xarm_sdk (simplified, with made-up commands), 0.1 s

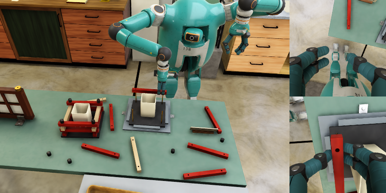R 431 -250 119, 1 -2 -100, 98 -19 2, 12, tips 0 -15 144, 12 14 146, -12 14 146. L 466 87 380, 0 0 -100, 0 -100 0, 30, tips 0 24 146, 12 -23 147, -12 -23 147. Base. Camera 1428 -452 945, -75 8 -65, 10 100 1
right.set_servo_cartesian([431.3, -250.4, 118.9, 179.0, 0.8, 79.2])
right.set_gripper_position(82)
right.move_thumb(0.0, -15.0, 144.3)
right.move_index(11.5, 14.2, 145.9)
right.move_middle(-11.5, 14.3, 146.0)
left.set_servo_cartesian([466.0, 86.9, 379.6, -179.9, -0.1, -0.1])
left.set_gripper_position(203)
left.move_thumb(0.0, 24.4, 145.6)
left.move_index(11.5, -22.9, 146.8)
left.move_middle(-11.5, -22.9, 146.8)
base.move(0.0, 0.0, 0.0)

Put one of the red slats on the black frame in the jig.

right.set_servo_cartesian([431.3, -250.4, 111.9, 179.0, 0.8, 79.1])
right.set_gripper_position(0)
right.move_thumb(0.0, 7.6, 132.7)
right.move_index(11.5, -6.3, 136.9)
right.move_middle(-11.5, -6.6, 136.1)
left.set_servo_cartesian([466.1, 87.0, 379.3, -179.9, -0.1, -0.1])
left.set_gripper_position(201)
left.move_thumb(0.0, 23.7, 146.0)
left.move_index(11.5, -22.6, 146.9)
left.move_middle(-11.5, -22.6, 146.9)
